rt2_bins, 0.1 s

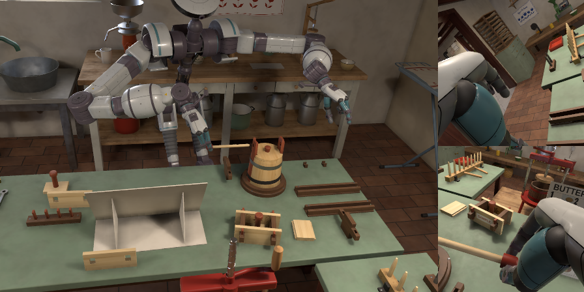R 650 -142 221, 19 34 -92, 96 -25 11, 7, tips 22 38 153, 24 75 155, 9 56 79. L 786 428 317, 39 13 -91, -90 -15 -41, 55, tips 22 -6 153, 21 -109 155, 9 -54 93. Base. Camera 1938 -729 1121, -76 37 -54, 41 91 5

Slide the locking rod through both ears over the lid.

0 128 130 128 130 128 126 255 128 128 128 128 128 128 128 128 128 128 128 128 128 128 128 138 128 128 128 128 128 128 128 128 128 128 128 128
